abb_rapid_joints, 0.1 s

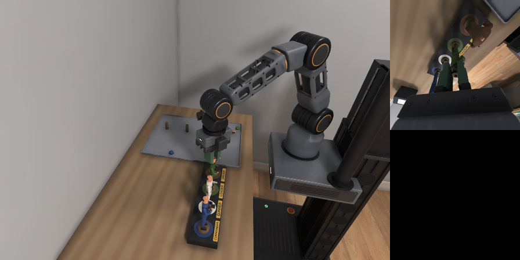R joints -41 21 93 0 66 85, 413 307 172, -1 0 -100, -70 -71 0, 14. Torso joints 475. Base. Camera 361 884 683, 15 -80 -58, -98 -21 3
MoveAbsJ [-40.9,21.4,93.3,0.4,65.6,85.3], vmax, fine, tool0;
g_MoveTo 13.7;
Set_torso [474.9];
Set_base [0.0,0.0,0.0];

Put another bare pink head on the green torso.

MoveAbsJ [-40.9,21.5,93.8,0.4,65.0,85.4], vmax, fine, tool0;
g_MoveTo 0.1;
